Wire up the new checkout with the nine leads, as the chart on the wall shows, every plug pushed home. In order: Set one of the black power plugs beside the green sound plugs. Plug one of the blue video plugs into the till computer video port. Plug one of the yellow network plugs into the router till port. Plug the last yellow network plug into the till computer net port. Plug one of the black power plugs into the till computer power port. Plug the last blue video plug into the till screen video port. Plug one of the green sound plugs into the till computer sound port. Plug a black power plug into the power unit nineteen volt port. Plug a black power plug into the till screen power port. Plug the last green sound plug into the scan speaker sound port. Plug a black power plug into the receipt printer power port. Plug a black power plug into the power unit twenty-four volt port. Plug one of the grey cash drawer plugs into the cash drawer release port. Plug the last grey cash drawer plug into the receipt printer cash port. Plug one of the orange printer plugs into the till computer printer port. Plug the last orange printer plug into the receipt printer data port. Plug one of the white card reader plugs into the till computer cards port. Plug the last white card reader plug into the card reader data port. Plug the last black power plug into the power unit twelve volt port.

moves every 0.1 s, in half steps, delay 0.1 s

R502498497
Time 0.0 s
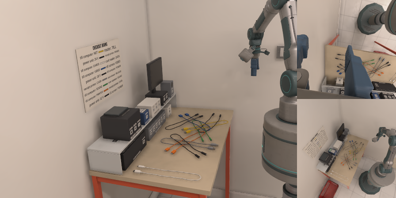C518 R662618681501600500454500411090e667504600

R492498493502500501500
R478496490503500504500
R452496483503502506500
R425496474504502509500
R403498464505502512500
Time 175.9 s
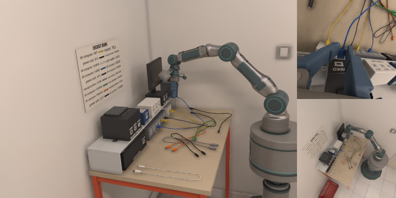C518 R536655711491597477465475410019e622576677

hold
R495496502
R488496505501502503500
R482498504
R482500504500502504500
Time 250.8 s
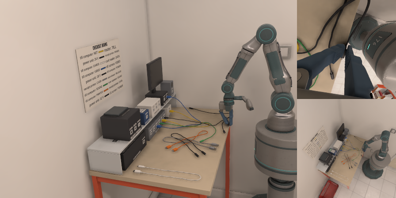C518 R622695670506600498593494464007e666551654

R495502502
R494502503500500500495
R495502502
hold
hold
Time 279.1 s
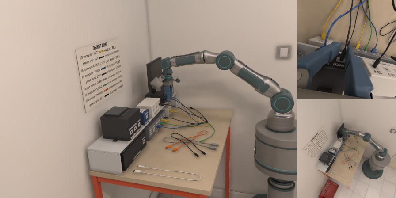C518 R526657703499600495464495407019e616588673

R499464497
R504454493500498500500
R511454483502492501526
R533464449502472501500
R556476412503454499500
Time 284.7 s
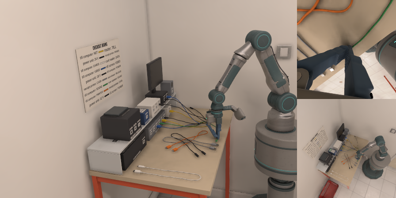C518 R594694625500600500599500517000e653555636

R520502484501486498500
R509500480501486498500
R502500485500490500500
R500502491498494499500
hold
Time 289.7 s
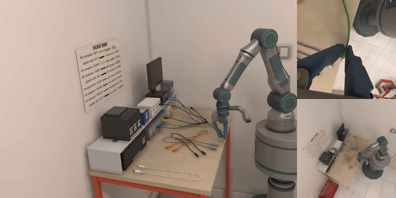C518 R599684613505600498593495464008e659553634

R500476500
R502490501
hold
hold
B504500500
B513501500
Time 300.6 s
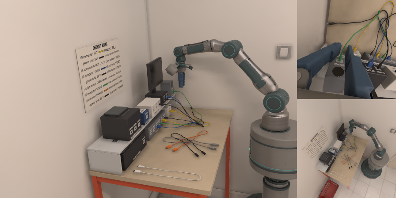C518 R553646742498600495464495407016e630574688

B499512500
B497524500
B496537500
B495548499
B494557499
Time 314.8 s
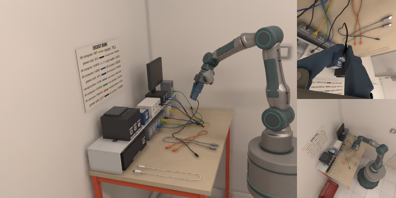C518 R562638658448584485515492401008e651548598

R514460611511552522500
R517456610512550520500
R520450605513546518500
R523440595513538518500
R525430583512530516500
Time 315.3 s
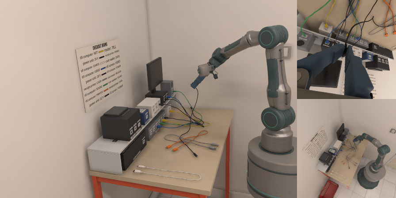C518 R567625689433572520469498405008e655548597

R529416571510524515500
R531406563510518515500
R534402558508514514500
R533402555508512514500
R534400553508512514500
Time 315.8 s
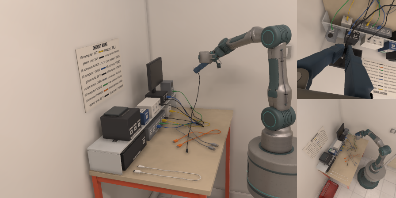C518 R575604705430562535455500411008e657548596

R536400550508510514500
R541398541508506514500
R545398530509504512500
R551396519508500511500
R553394511508498511500
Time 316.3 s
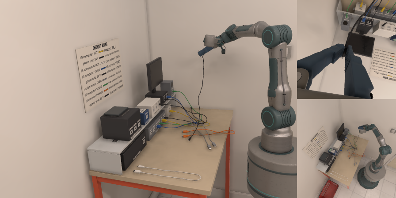C518 R585578716426551543450500414008e658548597

R554396510508496511500
R553396507508496511500
R555396508506496510500
R553396507506496510500
R552402506506496510500
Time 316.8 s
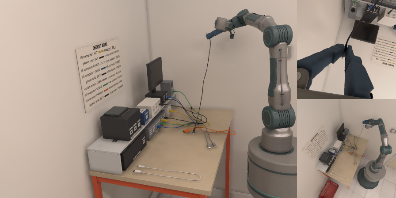C518 R599551719420542543453500412008e660548601

R545412505506496510500
R533434502504496509500
R522456501
R512476500503500504500
R505488496
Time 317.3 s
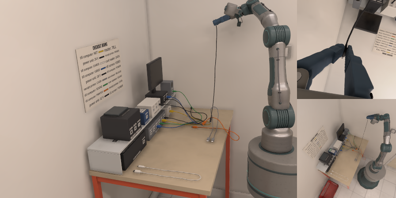C518 R609534721416536541456499410008e661549607

R500496496502500501500
R502496497
hold
hold
hold
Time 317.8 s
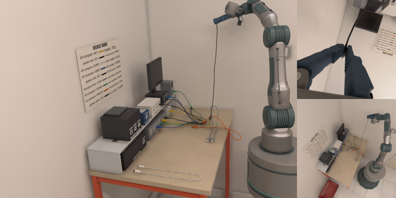C518 R609534721416535541456500410008e662549607

hold
R501498494
R500498491
hold
hold
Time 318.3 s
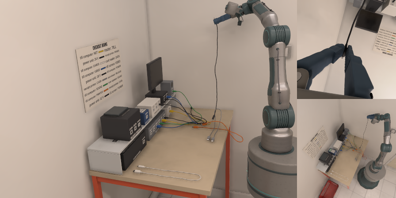C518 R609534720416535542456500410008e662549606

hold
hold
hold
hold
hold
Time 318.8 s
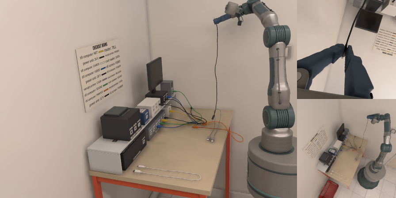C518 R609534720416535542456500410008e662549606

hold
hold
hold
hold
hold
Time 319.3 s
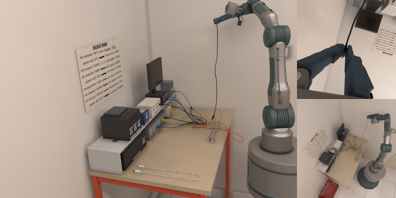C518 R609534720416535542456500410008e662549606

hold
R500496496
R499496493
R496494482500498500500
R491490467500496500500
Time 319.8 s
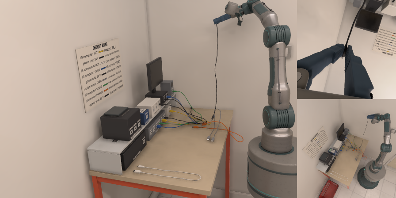C518 R608534720416535541456500410008e661549606

R483486449500496500500
R476484432500494500500
R473480421500492500500
R472476418500492500500
R472472418500492500500
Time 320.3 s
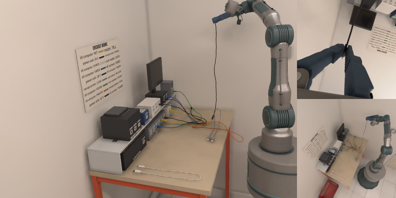C518 R603530705414535537460499408008e661547593

R473464421
R476456425500496500500
R475450429
R477450435
R482454442
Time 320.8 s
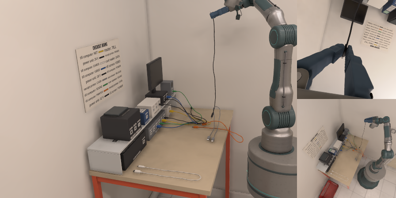C518 R595520686413535534463500407008e661547583

R487464454
R491474470
R497486485
R499494493
hold
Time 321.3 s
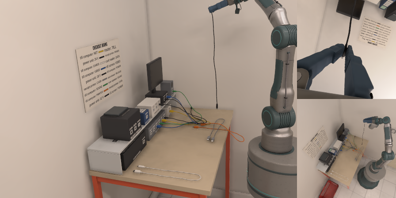C518 R592514678413535534463500407008e662547581

hold
hold
hold
hold
R503498499
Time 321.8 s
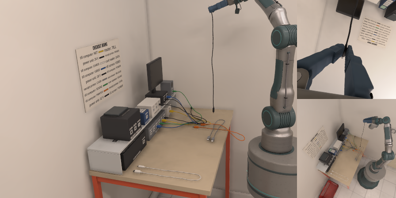C518 R592514678413534534463500407008e662547581

hold
hold
hold
hold
hold
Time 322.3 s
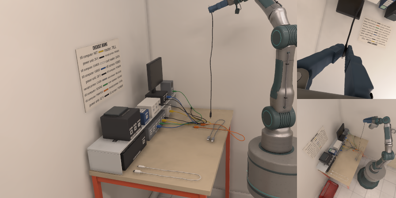C518 R592514678413534534464500407008e662547581

hold
R493498487
R481498476
R458498456
R442498440
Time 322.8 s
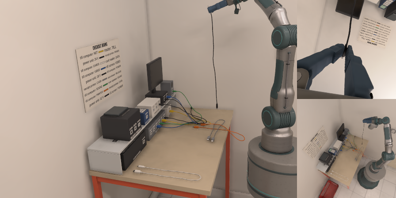C518 R589514676413534534463500407008e663547578

R428500428
R422500422
R418500420
R418502420
R419508423
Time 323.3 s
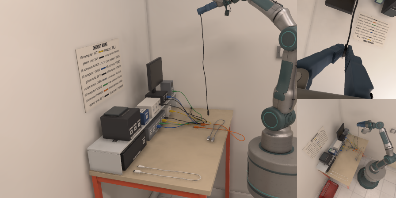C518 R567515656413535535463500407008e671548573

R421516424500498500500
R422526427
R421534429
R420540430
R421542433
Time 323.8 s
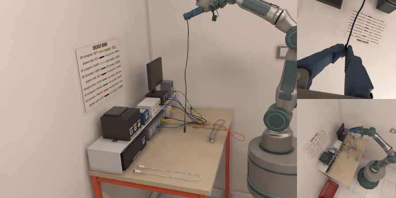C518 R545523637413535535463501407008e675548579

R428546440
R442552452498498499500
R472564476497498496500
R502574501497498494500
R529584525496498491500
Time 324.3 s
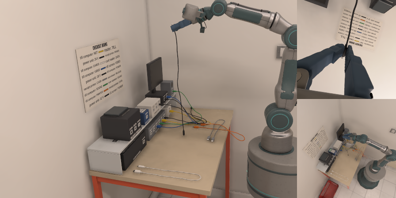C518 R533536628414537534463501407008e675548582

R543590538496500491500
R550592542495498488500
R550592537493496487500
R553592525492490486500
R556594506491484483500
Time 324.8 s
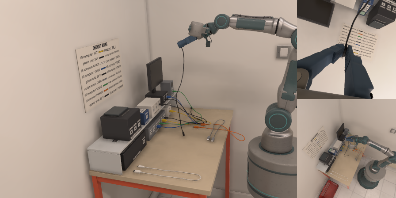C518 R544560637416546530466499406008e681550575

R561592488490476481500
R564594476490470481500
R564592467488466480500
R561592461488464480500
R553592454490462476500
